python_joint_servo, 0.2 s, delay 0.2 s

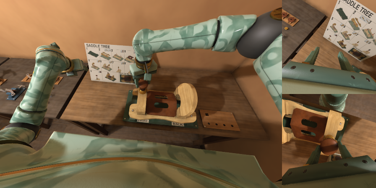R joints 101 5 -106 89 126 -89 79, 411 32 272, -1 0 -100, -47 88 1, 55. L joints 16 41 -2 122 65 -119 -101, 465 404 275, 57 23 -79, 37 -93 0, 62. Torso joints 489. Base. Camera 96 8 653, 54 6 -84, 11 -99 0
right.servo_j([1.757, 0.088, -1.851, 1.556, 2.199, -1.557, 1.387])
right.gripper.move(0.055)
left.servo_j([0.271, 0.722, -0.031, 2.136, 1.133, -2.082, -1.761])
left.gripper.move(0.062)
torso.move(0.489)
base.move(0.000, 0.000, 0.000)

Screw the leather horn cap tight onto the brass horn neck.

right.servo_j([1.870, 0.048, -1.991, 1.561, 2.260, -1.401, 2.165])
right.gripper.move(0.050)
left.servo_j([0.271, 0.722, -0.032, 2.135, 1.131, -2.080, -1.763])
